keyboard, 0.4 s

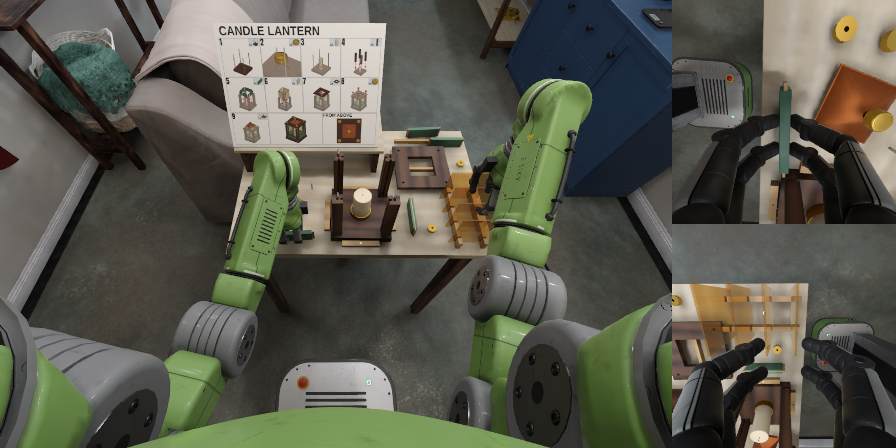R 344 567 396, 0 100 0, 2 0 -100, 40, tips 19 -28 147, 18 28 147, -18 28 147, -18 -28 147. L -115 697 375, 0 100 0, -5 0 100, 7, tips 18 12 146, 18 -11 146, -18 -11 146, -18 12 146. Base. Camera 1552, 0 87 50, 100 0 0

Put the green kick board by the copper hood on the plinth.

R> x1 L> d4 r47 w3 q9 x7
